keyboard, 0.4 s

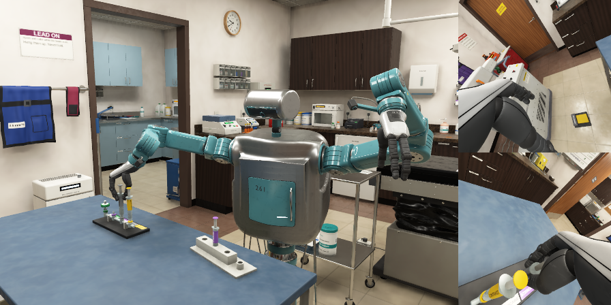R -398 377 1238, -1 100 0, -99 0 17, 8, tips 14 34 124, 24 57 126, 6 57 125. L 377 172 799, 0 100 0, 10 0 99, 96, tips 15 12 123, 21 -106 124, 4 -106 125. Base. Camera 508, 0 17 99, 100 0 0

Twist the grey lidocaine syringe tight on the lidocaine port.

R> w1 q12 z3 thumb -2 -12 3 index 2 9 2 middle 0 5 2
